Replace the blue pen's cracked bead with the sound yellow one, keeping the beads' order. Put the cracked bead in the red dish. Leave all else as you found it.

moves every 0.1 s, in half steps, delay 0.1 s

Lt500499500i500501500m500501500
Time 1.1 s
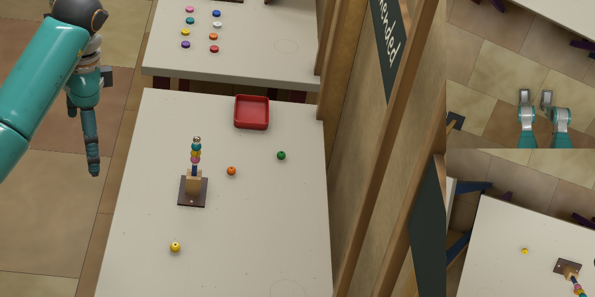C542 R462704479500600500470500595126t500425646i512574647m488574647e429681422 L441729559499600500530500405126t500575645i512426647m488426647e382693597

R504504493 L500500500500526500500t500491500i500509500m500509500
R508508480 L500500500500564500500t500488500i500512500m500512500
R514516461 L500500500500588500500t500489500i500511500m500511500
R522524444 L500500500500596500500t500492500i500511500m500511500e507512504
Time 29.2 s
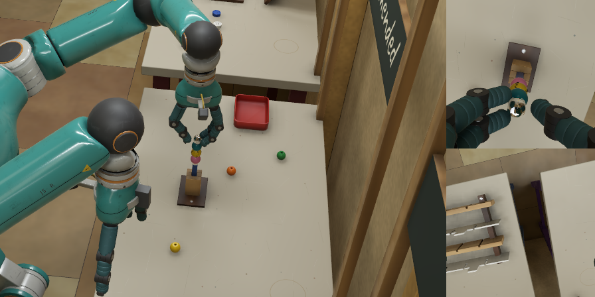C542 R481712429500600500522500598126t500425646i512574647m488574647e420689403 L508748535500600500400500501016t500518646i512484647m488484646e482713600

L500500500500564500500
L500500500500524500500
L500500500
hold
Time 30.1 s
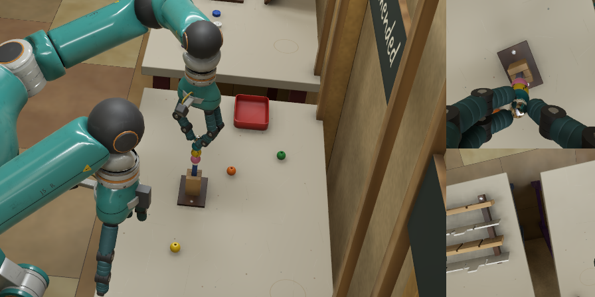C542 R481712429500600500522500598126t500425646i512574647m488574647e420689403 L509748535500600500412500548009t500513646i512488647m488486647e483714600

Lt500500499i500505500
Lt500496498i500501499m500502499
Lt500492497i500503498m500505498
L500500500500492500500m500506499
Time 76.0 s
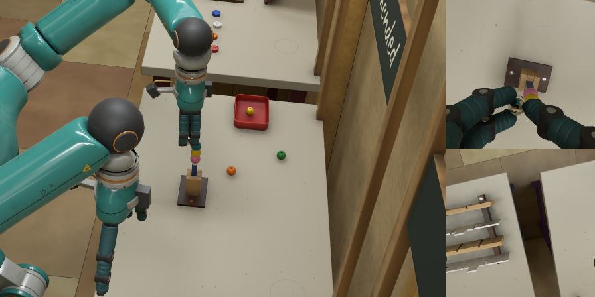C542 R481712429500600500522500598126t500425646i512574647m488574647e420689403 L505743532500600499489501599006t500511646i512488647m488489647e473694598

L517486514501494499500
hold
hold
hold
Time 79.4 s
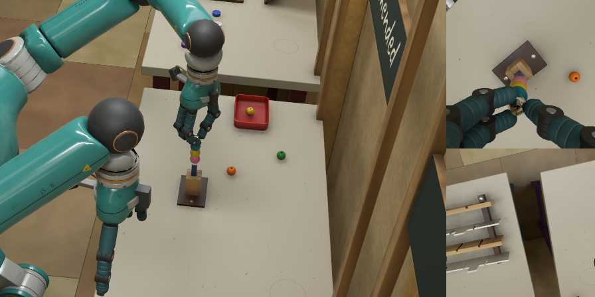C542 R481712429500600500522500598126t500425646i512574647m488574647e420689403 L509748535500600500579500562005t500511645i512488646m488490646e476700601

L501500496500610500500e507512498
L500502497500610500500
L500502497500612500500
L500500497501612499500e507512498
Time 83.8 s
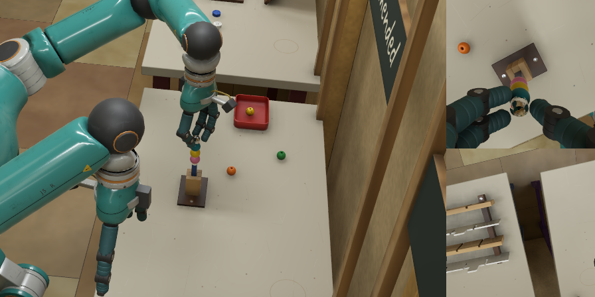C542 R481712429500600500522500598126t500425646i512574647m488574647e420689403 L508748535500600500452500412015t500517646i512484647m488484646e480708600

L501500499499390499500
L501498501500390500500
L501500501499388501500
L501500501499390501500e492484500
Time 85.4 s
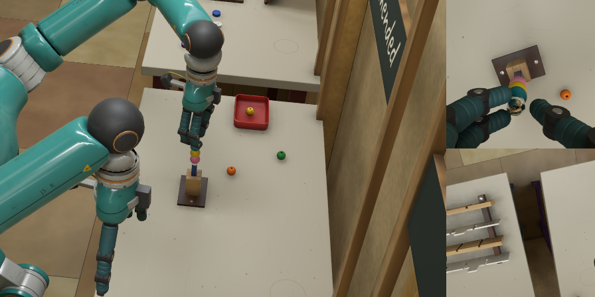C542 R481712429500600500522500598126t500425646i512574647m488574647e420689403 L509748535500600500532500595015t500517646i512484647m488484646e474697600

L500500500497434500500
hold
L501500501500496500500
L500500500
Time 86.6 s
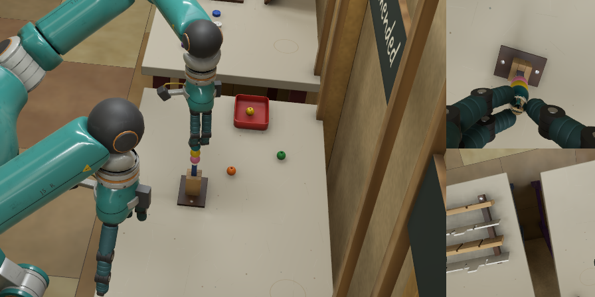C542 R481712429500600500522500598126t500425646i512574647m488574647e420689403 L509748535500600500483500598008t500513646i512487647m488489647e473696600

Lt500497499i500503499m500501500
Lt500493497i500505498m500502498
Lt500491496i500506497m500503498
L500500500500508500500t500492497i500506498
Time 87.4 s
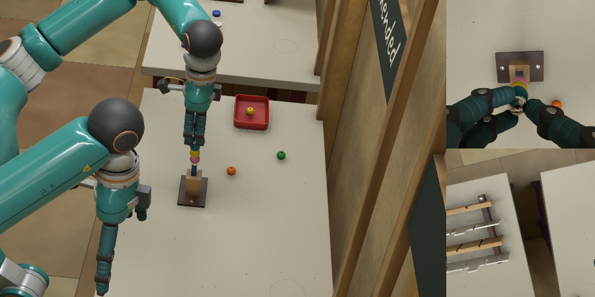C542 R481712429500600500522500598126t500425646i512574647m488574647e420689403 L509748535500600500525500597005t500512645i512487647m488491646e474697601

L501500499501614499500t500492497
L500500497503612500500i500508497m500506498e508512497
L501500499503612500500t500491496
L500500497500612500500
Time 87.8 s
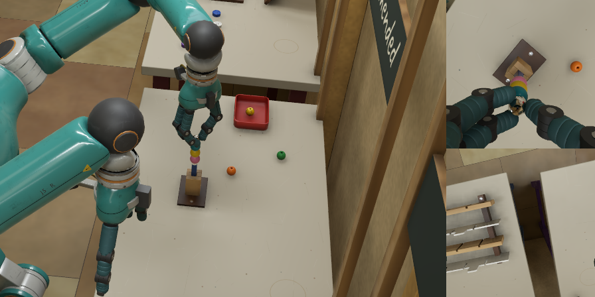C542 R481712429500600500522500598126t500425646i512574647m488574647e420689403 L509748535500600500589500546005t500511646i512488647m488491646e476701601

L500500497500612500500e506510500
L500500497500612500500
L500500497500612500500
L499500499500612500500
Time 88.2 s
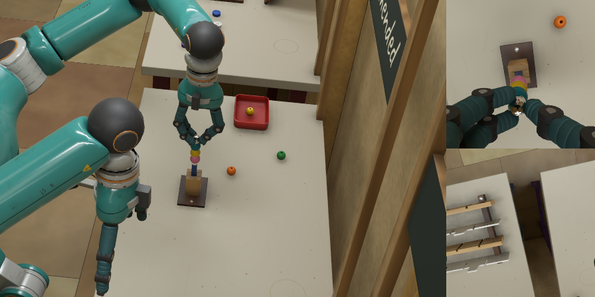C542 R481712429500600500522500598126t500425646i512574647m488574647e420689403 L509748535500600500594500465005t500511645i512488647m488491646e478704601

L499500499501612499500e504508498
L499500499501612499500
L499500499500612500500
L497500500500610500500
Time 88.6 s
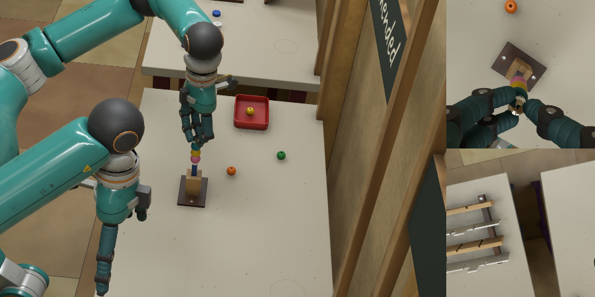C542 R481712429500600500522500598126t500425646i512574647m488574647e420689403 L509748534500600500537500407005t500511645i512488647m488491646e479706600

L497500500500612500500e504510501
L497500500500612500500
L499500501500612500500
L499500501500612500500e503510503
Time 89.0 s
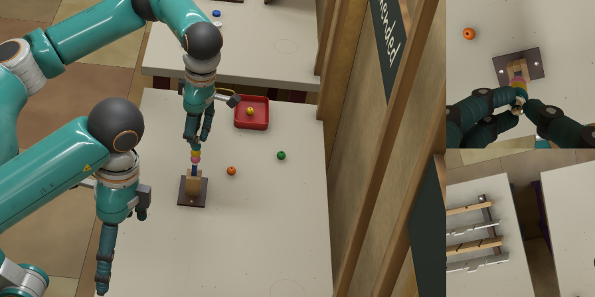C542 R481712429500600500522500598126t500425646i512574647m488574647e420689403 L508748534500600500457500410005t500511645i512488647m488491646e481709600

L499500501500612500500
L499500501501612499500
L499500501501614499500
L500500500500612500500e500500500
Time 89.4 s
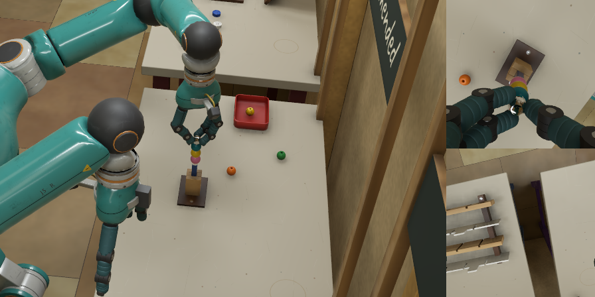C542 R481712429500600500522500598126t500425646i512574647m488574647e420689403 L508748535500600500404500472005t500511645i512488647m488491646e482712600

L501500501500610500500e494490503
L500498503500612500500
L500498503500614500500
L501500501500606500500e504508498
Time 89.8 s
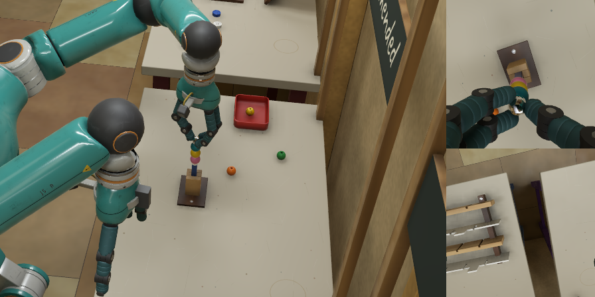C542 R481712429500600500522500598126t500425646i512574647m488574647e420689403 L508748535500600500414500551005t500511645i512488647m488491646e482712601

L500500500500566500500
L500500500500524500500
L500500500
hold
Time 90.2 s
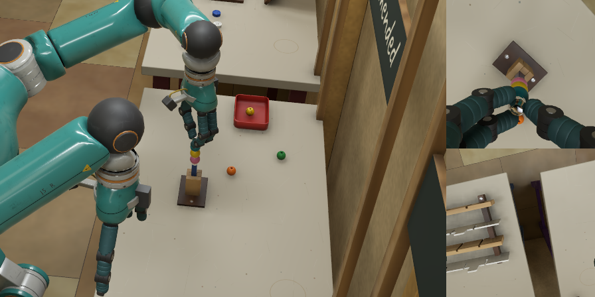C542 R481712429500600500522500598126t500425646i512574647m488574647e420689403 L508748535500600500441500581005t500511645i512488647m488491646e482714601

Lt500494498i500506498m500504499
Lt500498499i500502499m500501499
Lt500501500i500499500m500499500
L500500500500498500500t500502500i500498500m500498500
Lt500503500i500497500m500497500
L500500500500498500500t500504500i500496500m500496500
L500500500500490500500m500496500
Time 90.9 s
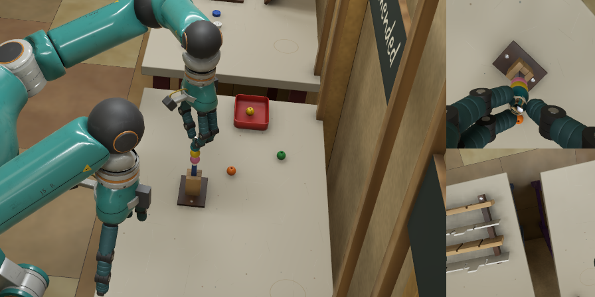C542 R481712429500600500522500598126t500425646i512574647m488574647e420689403 L508748535500600500440500580009t500514646i512485647m488489646e482714601

L499500499500452500500i500499500m500496500
L499500499500412500500
L499500499500392500500
L500500497499388501500i500501500e493484502
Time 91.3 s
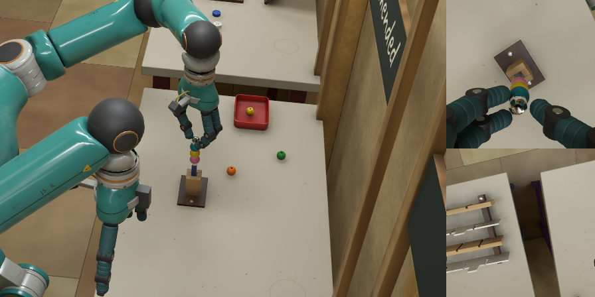C542 R481712429500600500522500598126t500425646i512574647m488574647e420689403 L508748535500600500417500555016t500517646i512483647m488485646e482713601

L501500499499390501500
L501498499500390500500
L501500499500388500500
L500500497500388500500e493486502
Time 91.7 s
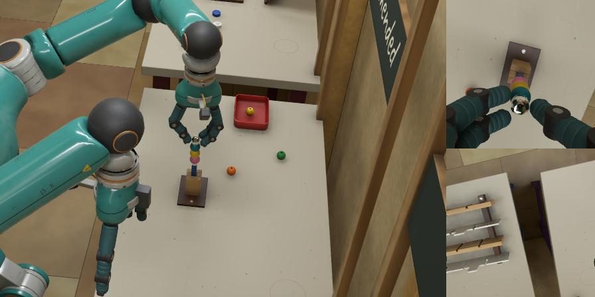C542 R481712429500600500522500598126t500425646i512574647m488574647e420689403 L508748535500600500403500476016t500517646i512484647m488484646e481710601

L501500499500388500500
L501500499500390500500
L501500499499388501500e492486503
L503500500499388499500
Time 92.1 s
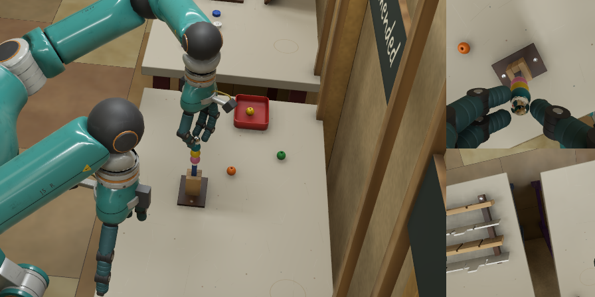C542 R481712429500600500522500598126t500425646i512574647m488574647e420689403 L509748534500600500452500412016t500517646i512484647m488484646e480708600

L501500501500390500500
L501500501500388500500e493484499
L503500500500390500500
L501500501500390500500
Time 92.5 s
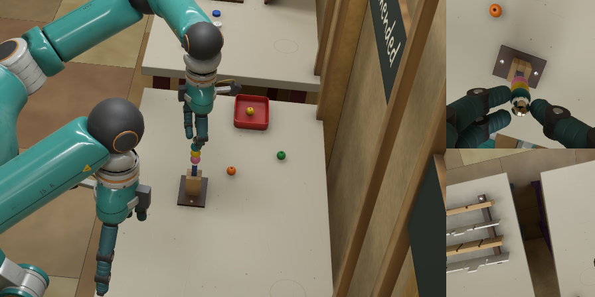C542 R481712429500600500522500598126t500425646i512574647m488574647e420689403 L509748534500600500533500406016t500517646i512484647m488484646e478704600

L501500501499390501500
L501498501499388499500e490484502
L501500501500388500500
L499500501500388500500
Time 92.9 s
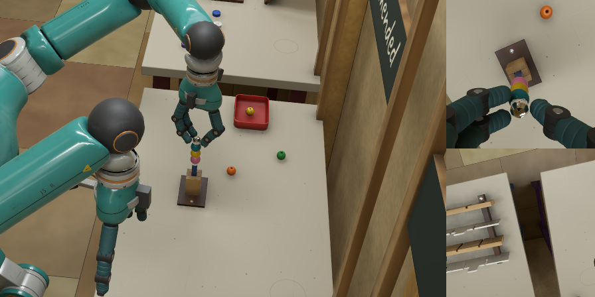C542 R481712429500600500522500598126t500425646i512574647m488574647e420689403 L509748535500600500592500460016t500517646i512484647m488484646e477702600

L500500503499388501500e492486500
L500500503499388501500
L499500501500390500500
L499500501500390500500
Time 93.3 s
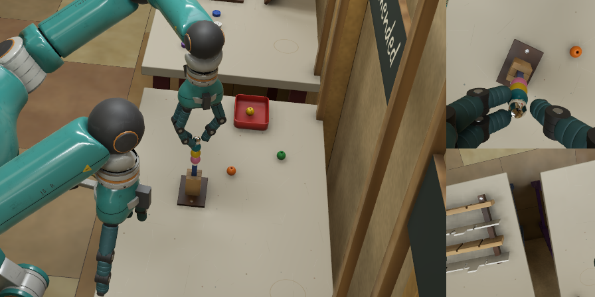C542 R481712429500600500522500598126t500425646i512574647m488574647e420689403 L509748535500600500591500541016t500517646i512484647m488484646e475699600

L499500501500388500500
L499500501500390500500
L497500500500390500500
L497500500499396499500
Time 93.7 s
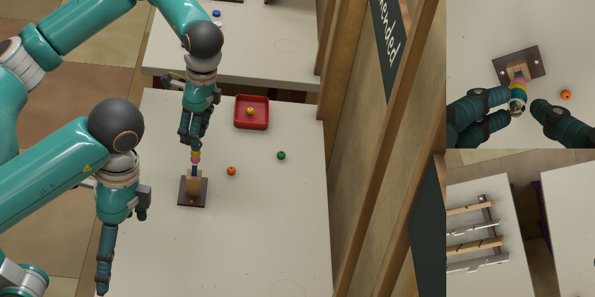C542 R481712429500600500522500598126t500425646i512574647m488574647e420689403 L509748535500600500532500595016t500517646i512484647m488484646e474697600

L500500500499434499500
L500500500499476501500
L500500500
L500500500500500500500
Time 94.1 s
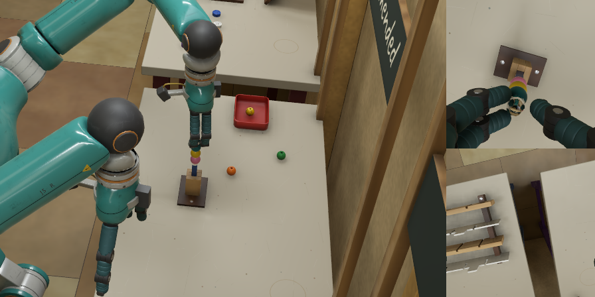C542 R481712429500600500522500598126t500425646i512574647m488574647e420689403 L509748535500600500482500598016t500517646i512484647m488484646e473695600

hold
Lt500495500i500505500m500503501
Lt500494500i500506500m500504501
Li500506500m500505500
Lt500494500i500506500m500506500
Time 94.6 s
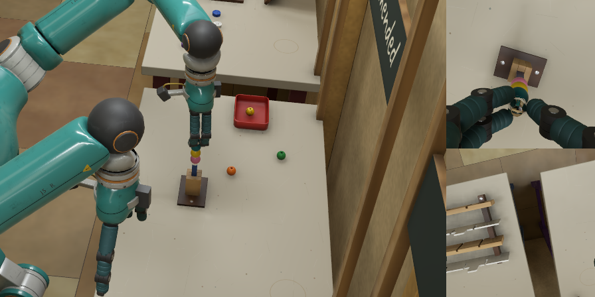C542 R481712429500600500522500598126t500425646i512574647m488574647e420689403 L509748535500600500482500598009t500513646i512488647m488486647e473695600

Lt500497499i500502499m500503499
Lt500494497i500504498m500504498
Lt500491495i500506496m500507496
Li500507497
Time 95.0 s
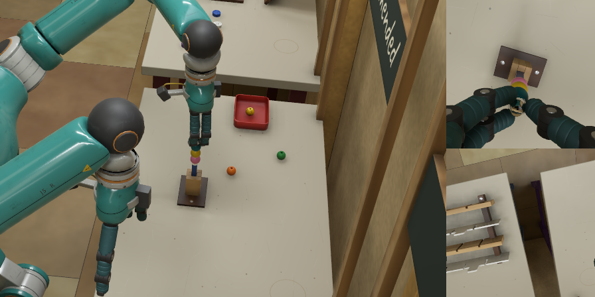C542 R481712429500600500522500598126t500425646i512574647m488574647e420689403 L509748535500600500482500598006t500512646i512489647m488488647e473695600

L500500500500508500500t500491496i500507497m500508497
L500500500500546500500
L503500500500588500500
L503500500501608499500
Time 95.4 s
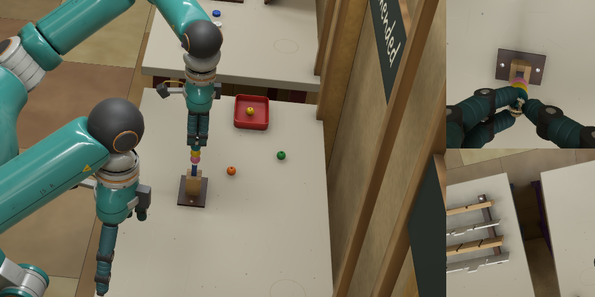C542 R481712429500600500522500598126t500425646i512574647m488574647e420689403 L509748535500600500506500600005t500511645i512490646m488488647e473696601

L501500499501610499500
L501500499501610501500e507510498
L501500499501612501500
L500500497500612500500
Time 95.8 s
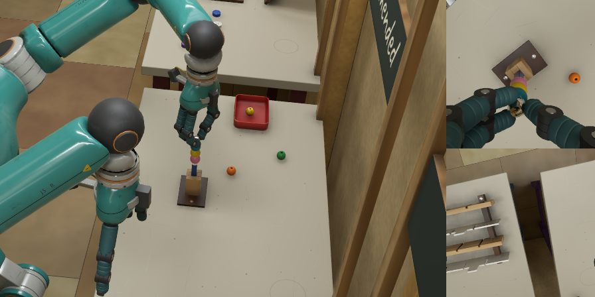C542 R481712429500600500522500598126t500425646i512574647m488574647e420689403 L509748535500600500577500564005t500511645i512490646m488488647e475699601

L500500497501612499500
L501500499501612499500e506510500
L500500497500612500500
L499500499500612500500
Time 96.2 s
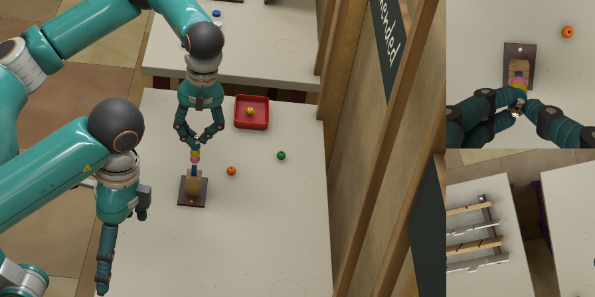C542 R481712429500600500522500598126t500425646i512574647m488574647e420689403 L509748535500600500599500486005t500511645i512490646m488488647e477702601

L499500499500612500500
L499500499501610499500e506510500
L497500497501612499500
L497500497500612500500
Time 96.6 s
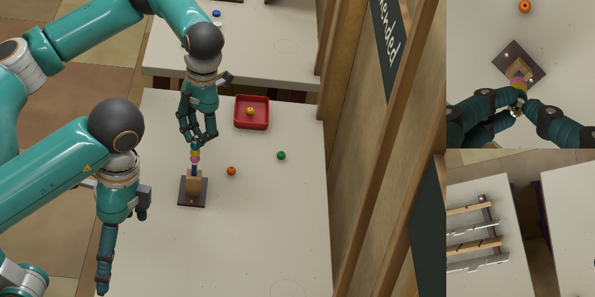C542 R481712429500600500522500598126t500425646i512574647m488574647e419689403 L509748534500600500556500417005t500511645i512490646m488488647e479705600

L497500500500612500500e504512501
L499500501500612500500
L497500500500612500500
L497500500500614500500e506512500
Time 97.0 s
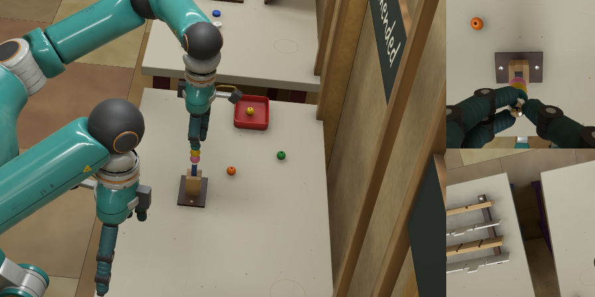C542 R481712429500600500522500598126t500425646i512574647m488574647e420689403 L509748534500600500477500403005t500511645i512490646m488488647e480708600

L499500501501614499500
L499500501501612499500
L499500501500610500500e504512501
L500500503500612500500
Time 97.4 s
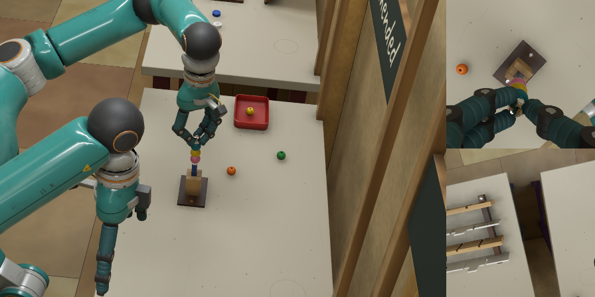C542 R481712429500600500522500598126t500425646i512574647m488574647e420689403 L508748534500600500412500453005t500511645i512490646m488488647e482711600

L500500503500610500500
L501500501500614500500e500500500
L501500501500612500500e494490503
L500500503501612499500
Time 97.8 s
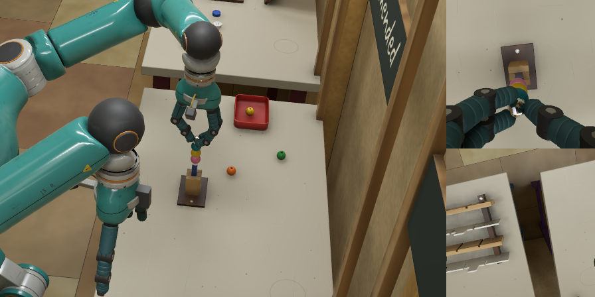C542 R481712429500600500522500598126t500425646i512574647m488574647e420689403 L508749535500600500406500533005t500511645i512490646m488488647e482713601

L501500501501604499500
L500500500500566500500
L500500500
L500500500500504500500
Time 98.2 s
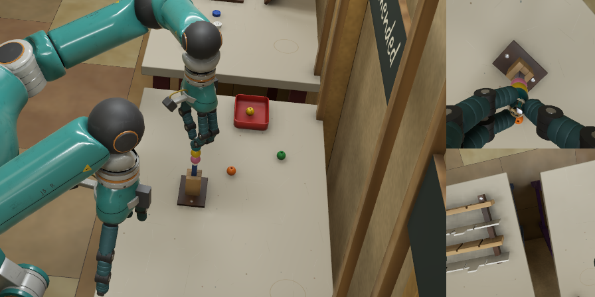C542 R481712429500600500522500598126t500425646i512574647m488574647e420689403 L508749535500600500441500581005t500511645i512490646m488488647e483714601

hold
Lt500494497i500505498m500506498
Lt500498499i500502499m500502499
L500500500500498500500t500501500i500499500m500499500
Lt500502500i500498500m500498500
L500500500500498500500t500503500i500496500m500497500
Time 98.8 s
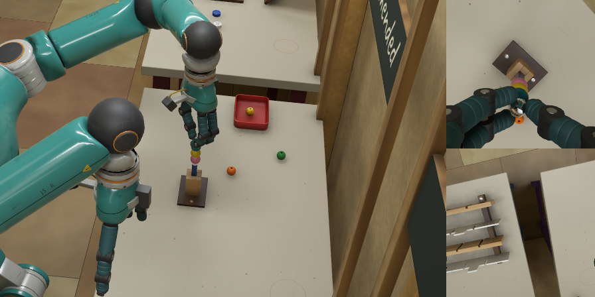C542 R481712429500600500522500598126t500425646i512574647m488574647e420689403 L508749535500600500441500581007t500512645i512489646m488488647e483714601

L500500500500498500500t500503500i500496500m500496500
L500500500500490500500e497492500
L499500499500452500500t500502500m500499500e494488503
L499500499500412500500
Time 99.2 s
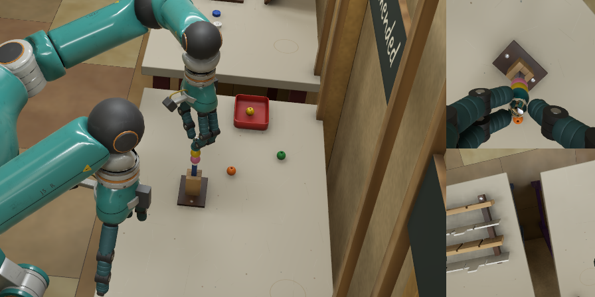C542 R481712429500600500522500598126t500425646i512574647m488574647e420689403 L509749535500600500438500578013t500515645i512485647m488484647e482714601

L499500499499394501500
L500500497499390501500t500501500e494486500
L501500499500390500500
L500500500500390500500
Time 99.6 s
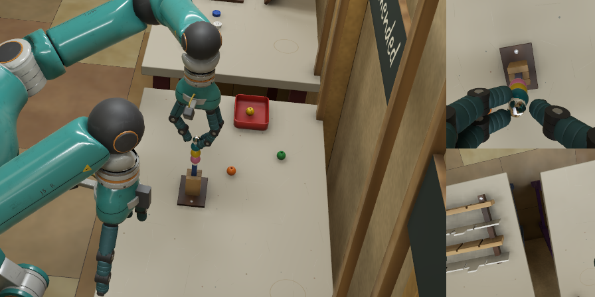C542 R481712429500600500522500598126t500425646i512574647m488574647e420689403 L508749535500600500402500518015t500516645i512485647m488484647e481711601

L500500497499390501500
L501500499499390501500e493484499
L501500499500390500500
L501498499500390500500
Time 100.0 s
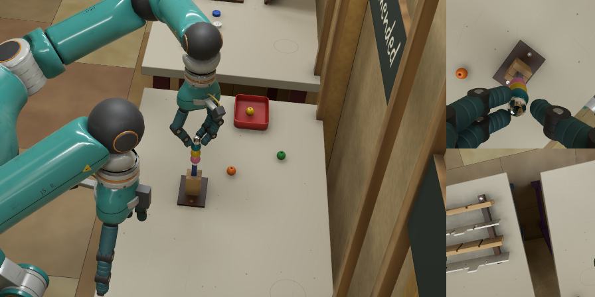C542 R481712429500600500522500598126t500425646i512574647m488574647e420689403 L508749534500600500420500441016t500517645i512485647m488484647e480709601

L501500499500390500500
L503500500500390500500e493484499
L503500500500390500500
L501500501500392500500
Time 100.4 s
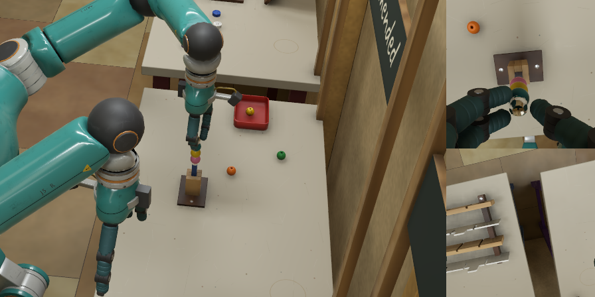C542 R481712429500600500522500598126t500425646i512574647m488574647e420689403 L509749534500600500489500401016t500517645i512485647m488484647e479706600

L501500501500392500500e492484500
L501500501500390500500
L501500501499388499500
L501500501499392499500
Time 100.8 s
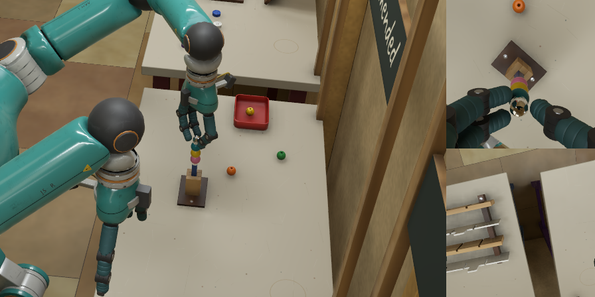C542 R481712429500600500522500598126t500425646i512574647m488574647e420689403 L509749534500600500565500424016t500517645i512485647m488484647e477703600

L501500501499390501500e492484500
L501500501499390501500
L499500501500390500500
L499500501500398500500
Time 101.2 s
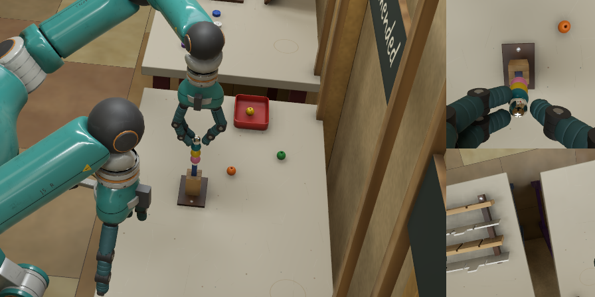C542 R481712429500600500522500598126t500425646i512574647m488574647e419689403 L509749535500600500600500496016t500517645i512485647m488484647e476700601

L500500503500436500500
L501500501500476500500
L500500500
hold
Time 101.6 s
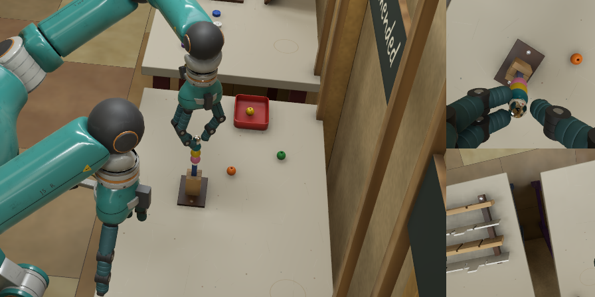C542 R481712429500600500522500598126t500425646i512574647m488574647e419689403 L509749535500600500590500543016t500517645i512485647m488484647e475699601

Lt500496500i500504500m500504500
Lt500495500i500505500m500505500
Lt500495500i500505500m500505500
Lt500495500i500505500m500505500
Lt500500499i500505500m500501500
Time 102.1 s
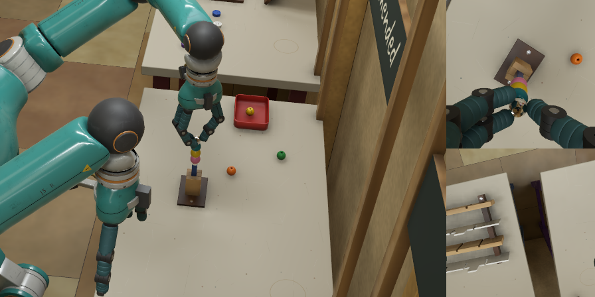C542 R481712429500600500522500598126t500425646i512574647m488574647e419689403 L509749535500600500590500543009t500513646i512488647m488487647e475699600

Lt500497499i500502499m500503499
Lt500493497i500504498m500506498
Lt500488495i500506496m500509496
L500500500500506500500t500490496i500505497m500507497
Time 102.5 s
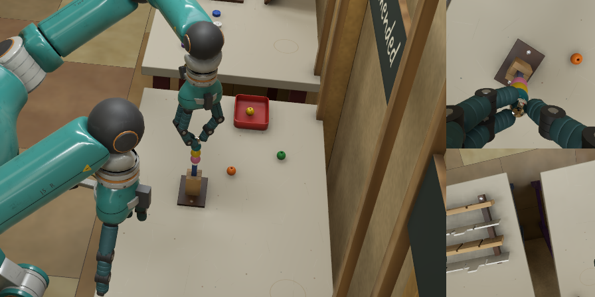C542 R481712429500600500522500598126t500425646i512574647m488574647e419689403 L509749535500600500590500543006t500513646i512490647m488488647e475699600

L500500500500544500500i500505498m500507497e500500500
L500500497500588500500m500507497
L500500497500608500500i500506498m500508497
L500500497500610500500t500491496
